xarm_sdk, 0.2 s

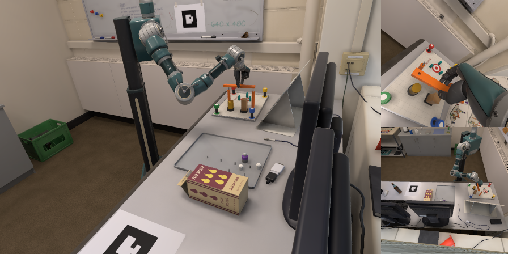R 510 -168 912, 0 -1 -100, 51 86 -1, 17, tips 15 31 124, 24 63 126, 6 64 125, -10 42 56, -22 42 51. Base. Camera 174 -1490 1420, 2 87 -49, 99 -8 -10
arm.set_servo_cartesian([509.8, -167.7, 911.6, -179.7, 0.1, 149.1])
arm.set_gripper_position(154)
arm.move_thumb(14.8, 31.0, 124.4)
arm.move_index(24.2, 63.0, 125.7)
arm.move_middle(6.4, 63.9, 125.0)
arm.move_ring(-10.0, 42.0, 56.3)
arm.move_little(-21.8, 41.7, 51.2)
base.move(0.0, 0.0, 0.0)

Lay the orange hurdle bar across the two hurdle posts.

arm.set_servo_cartesian([528.8, -125.1, 916.0, -179.7, 0.1, 148.1])
arm.set_gripper_position(21)
arm.move_thumb(16.0, 44.6, 120.6)
arm.move_index(22.6, 55.9, 123.3)
arm.move_middle(6.1, 58.9, 123.3)
arm.move_ring(-10.5, 41.6, 56.9)
arm.move_little(-21.2, 40.9, 51.8)
base.move(-0.1, 0.0, 0.0)
